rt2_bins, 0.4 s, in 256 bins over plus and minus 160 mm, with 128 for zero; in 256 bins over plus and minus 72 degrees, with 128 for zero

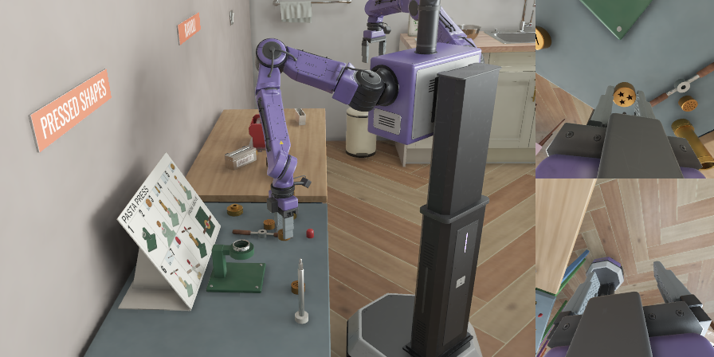R 623 -387 377, 0 0 -100, 0 -100 0, 94. L 91 542 85, 0 0 -100, 99 -17 1, 37. Base. Camera -981 1351 873, 74 -53 -42, -59 -80 -4

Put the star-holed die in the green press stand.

0 128 128 128 128 128 128 0 125 156 161 128 128 157 182 128 128 128
